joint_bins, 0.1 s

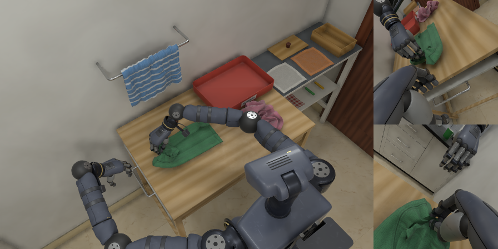R joints 89 -2 -83 48 113 -63 -45, 598 156 893, 0 9 -100, 2 100 9, 0, tips 17 46 122, 22 59 127, 4 55 125, -13 49 122, -27 51 109. L joints 84 57 -67 66 116 -95 -72, 558 373 923, 0 0 -100, -9 100 0, 59, tips 15 -10 124, 21 -84 125, 4 -84 125, -13 -85 122, -28 -87 110. Torso joints 555. Base. Camera -125 369 2099, 52 -26 -81, -55 -83 -8

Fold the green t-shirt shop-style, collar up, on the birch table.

128 130 129 131 128 130 128 0 128 128 128 128 128 128 128 128 128 128 128 128 128 128 128 126 130 130 130 131 131 130 159 128 128 128 128 128 128 128 128 128 128 128 128 128 129 128 128 128 128 128
